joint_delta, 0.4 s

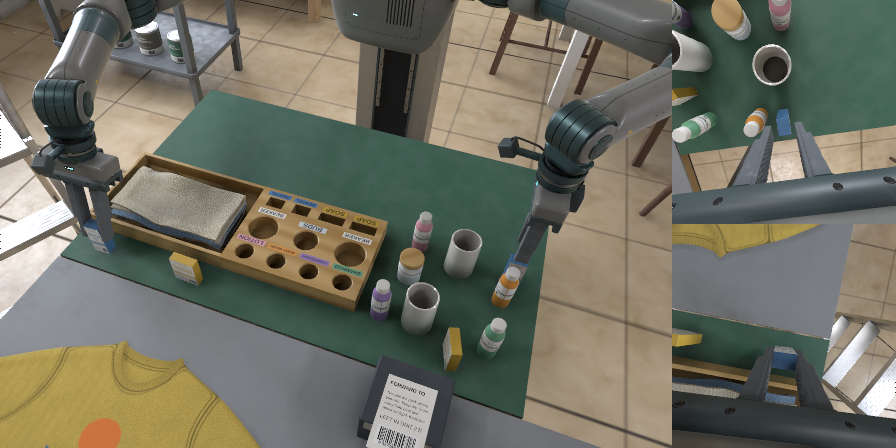R joints 88 32 -89 58 -96 78 -158, 827 -312 827, 21 2 -98, 8 -100 0, 31. L joints 100 63 -100 100 94 -88 -52, 583 434 867, 0 0 -100, -100 -3 0, 34. Torso joints 590. Camera 1239 329 1579, -61 -24 -76, -38 92 2

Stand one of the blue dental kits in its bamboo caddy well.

R541503508512513544506497
